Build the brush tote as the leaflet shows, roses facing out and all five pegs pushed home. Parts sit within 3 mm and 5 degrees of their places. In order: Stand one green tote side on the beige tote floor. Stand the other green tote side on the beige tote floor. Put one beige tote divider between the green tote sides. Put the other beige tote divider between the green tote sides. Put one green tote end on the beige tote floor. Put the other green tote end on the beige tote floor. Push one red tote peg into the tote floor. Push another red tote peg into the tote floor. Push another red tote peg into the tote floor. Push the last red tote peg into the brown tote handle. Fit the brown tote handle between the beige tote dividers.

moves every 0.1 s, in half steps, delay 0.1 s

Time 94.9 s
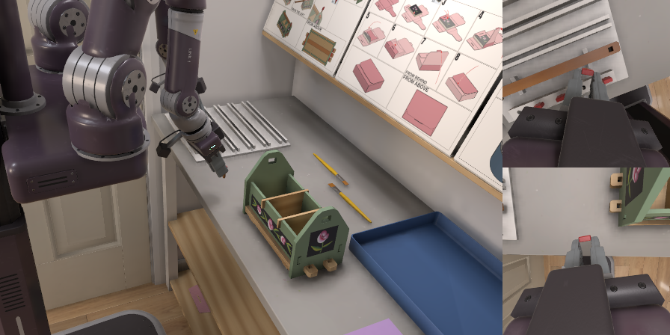C532 R494662496536590526559500419017e477542486 L480665566537593493483499402017e446544559

R554498379498468499500 L559496421500538498500
R555498381500458498500 L557496422500536500500
R555498381500452498500 L557498422500536500500
R555498381500446498500 L557498422500536498500
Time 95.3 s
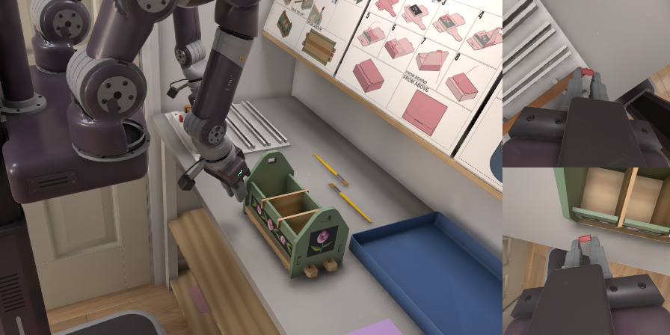C532 R505662472527589536580500440017e501542455 L492665550534593484457500410017e456544550

R555498383500442498500 L555496424498536499500
R555500381500442500500 L555496424498536499500
R555500381498442500500 L556498426500536498500
R555500383498442499500 L556498428500536498500
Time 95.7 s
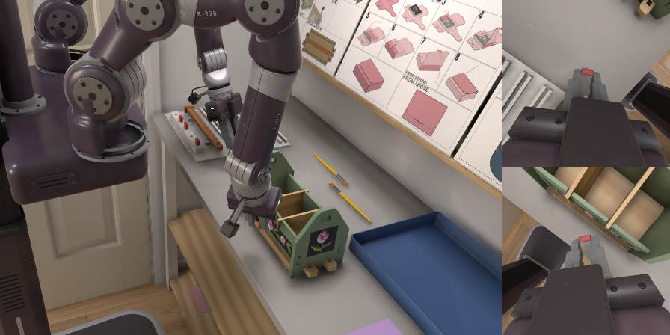C532 R515662451512588545596501473017e508541428 L502665536529593476438499422017e463545544

R555502389498444499500 L556496428500536498500
R571504414498444499500 L554496429500534498500
R592506446496444501500 L554496429500534500500
R608508494496452501500 L551500434498532500500
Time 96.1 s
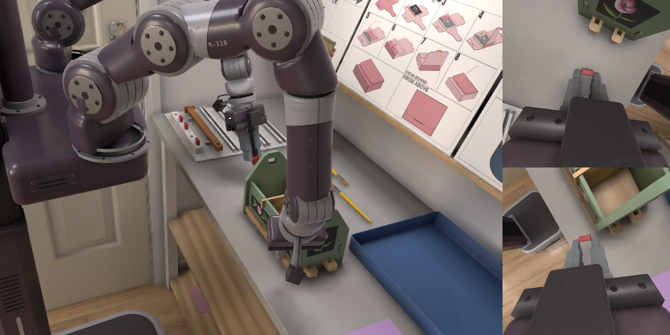C532 R529662431494588547599499515017e513544411 L514665520522593470420500440017e472547534

R613510531496464499500 L548504438498528499500
R600516553498472499500 L537510450498520499500
R576520557500478498500 L525516459500512498500
R541526548501488498500 L515520471500506498500
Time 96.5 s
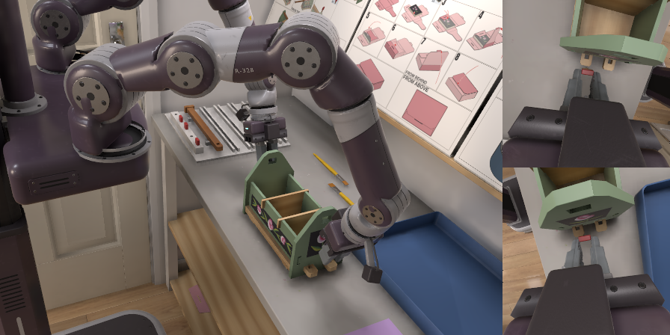C532 R550666436480589541591502540017e521556419 L523667508515593465410498456017e477553526

R509528537 L508518482
R496518524 L502510491
hold
hold
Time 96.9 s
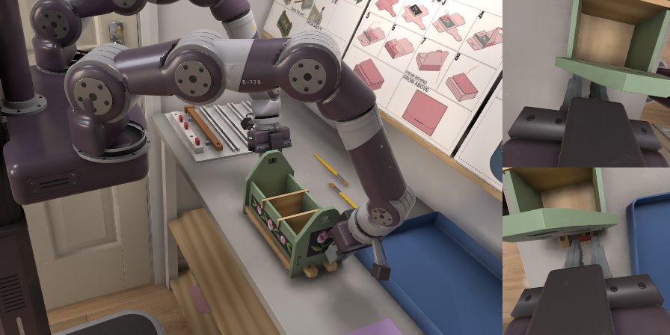C532 R553671442480589541590501543017e525563424 L525670504515592465410499457017e479557523

hold
R499498502 L498498500
hold
R497498503 L496498501
R495498505 L495498503
hold
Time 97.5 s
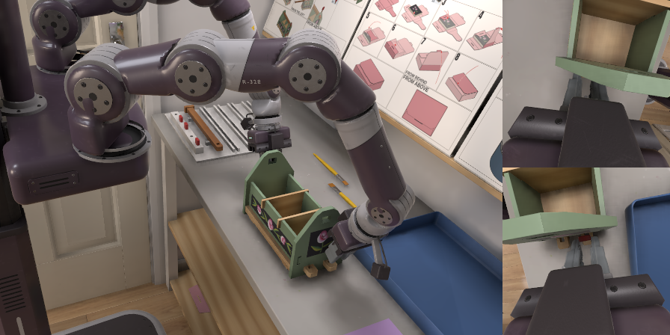C532 R553671442480589541590500543017e525563424 L525670504516592465410499457017e479557523

hold
L498498500
hold
R499498502 L498500500
R499502504500496500500 L500504498
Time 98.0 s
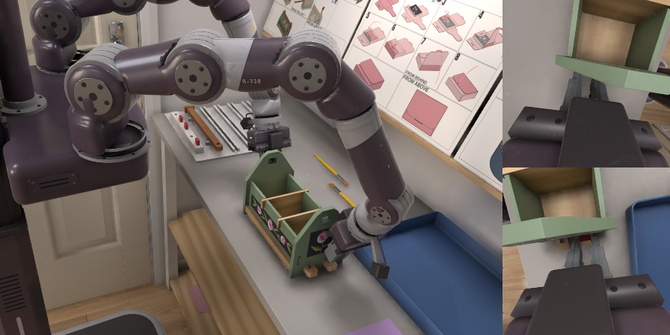C532 R553671443480589541590500543017e525563424 L525670504516592465410499457017e479557523

R500504506 L500506498
R499506504 L500508498500498498500
R497508503 L498510500
R496512501 L496512501
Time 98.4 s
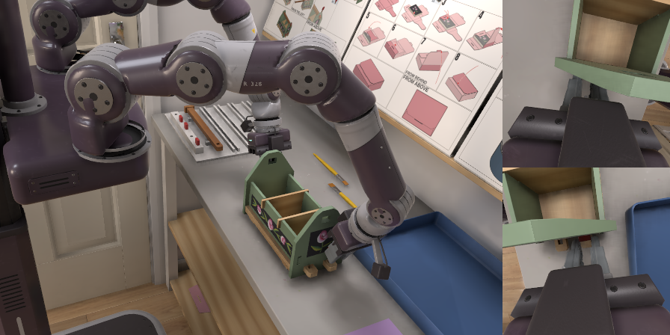C532 R554672443479589541589501545017e525564425 L525672504516592465410499457017e479559523

R496514501 L496514501
R497516503 L498514500
R499512502 L498512500
R496510501 L496508501
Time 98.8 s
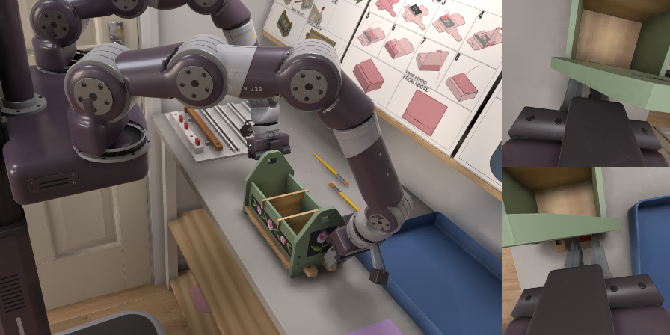C532 R553675443479589541589501545017e526567425 L525675504516592465410500456017e480561523

R496506501 L496506501
hold
hold
R497500503498500500513 L498498500500500500513
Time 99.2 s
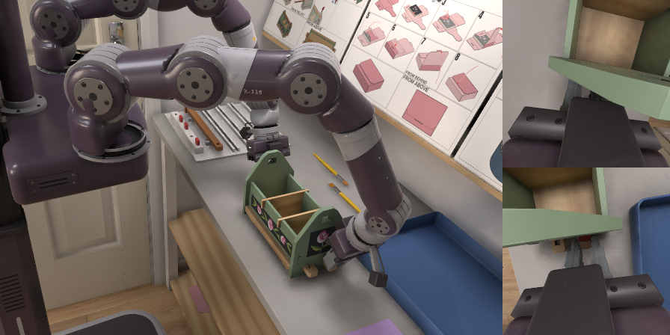C532 R553677443479589541589500545017e526569425 L525677504517592465410500456017e480563523

hold
R498500500
hold
hold
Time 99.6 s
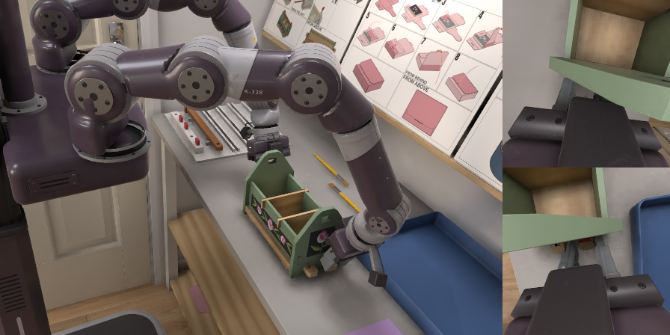C532 R553677444479589541589501545030e526569425 L525677504516592465410499456030e480563523

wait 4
R496496501
hold
hold
hold
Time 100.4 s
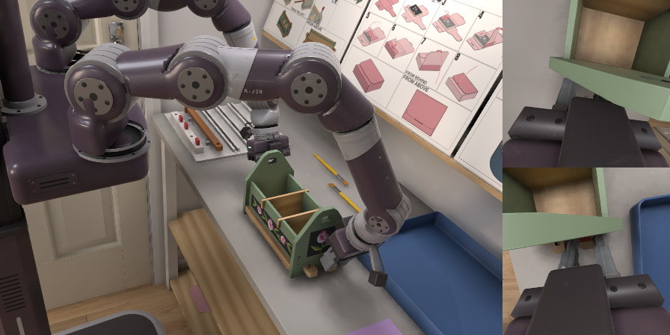C532 R553677444479589540589501545030e526568425 L525677504516592465410500456030e480563523

R503478489 L493478512500502500500
R502456477500504498500 L484458527
R482442461500510498500 L469446547498492500500
R454440448500514500500 L451448566498478500500
R419456442500520500500 L431464587498462499500
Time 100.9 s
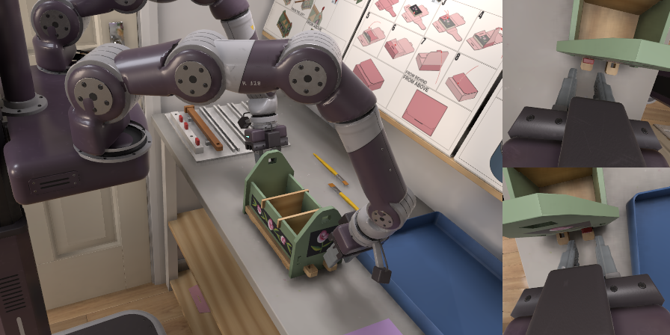C532 R553670439481589541591500542030e524561422 L522670509517592465411499455030e477556527

R392474447500528502500 L418484599498450499500
R378486467500536502500 L411496605498442500500
R384488496500544500500 L411500605500442500503
R405490549500552500500 L409500605500442500500
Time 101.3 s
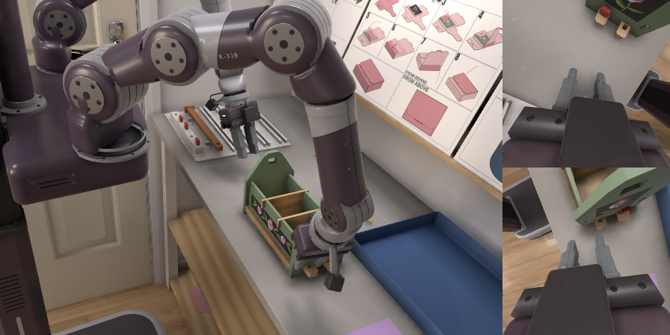C532 R530663429492589545598500519030e513545410 L506665531531591473434499425030e465545543

R425494595500558502500 L409500605500442498500
R438496616500558502500e496492540 L413500604500442498500e424496552
R443498617500558502500e510498539 L415500604500442498500e423498548
R447498618498558500500 L415498604500442500500
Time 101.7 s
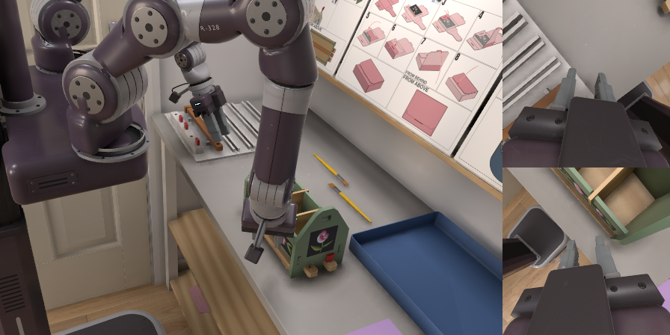C532 R516662445508589546598500482030e511542418 L490665551540590485465500406033e453544552

R448498622496558501500 L413498604500442500500
R446498621498558500500 L411498607501442498500
R447498618501556498500 L411498607501442498500
R445498619501550498500 L418500599502446500500
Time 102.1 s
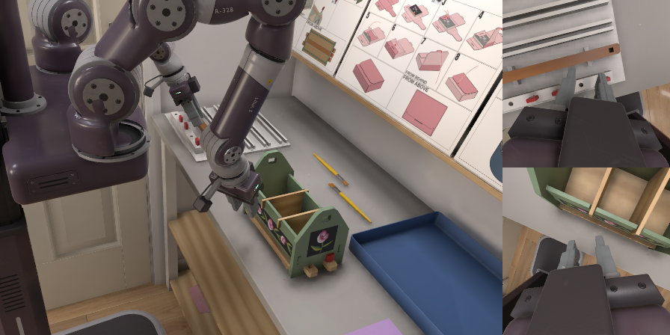C532 R506662469524590536582500443030e509543452 L472664573545589502506499400033e438544563

R446498621504544499500 L425504587502450500500
R447498625504534499500 L445514561502464501500
R447500625502524500500 L469524534502480501500
R449502624502516500500 L488520511
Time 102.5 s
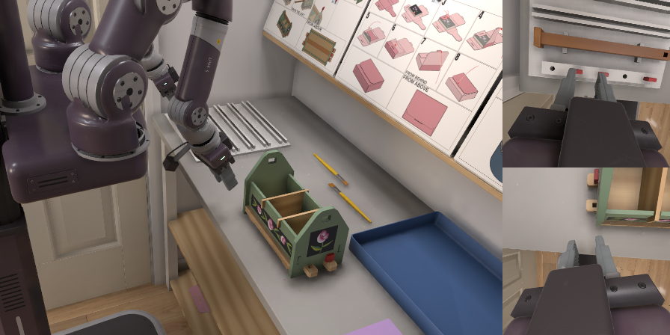C532 R495662493536589526560499420030e482543490 L457666591543589517539499408033e427546570

R451502624502512501503
R451502624500510502500
R451502626500510502500 L500498498
R451502626502508500500 L498498499500498500500
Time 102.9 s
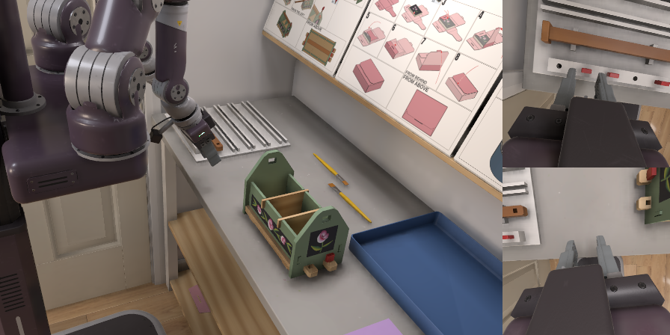C532 R484663523540589521550498413033e457543504 L456669592541589519542500409033e427548571

R453502623502508500500
R455504616500508500500 L500498498
R459506607500508502500
R471516575
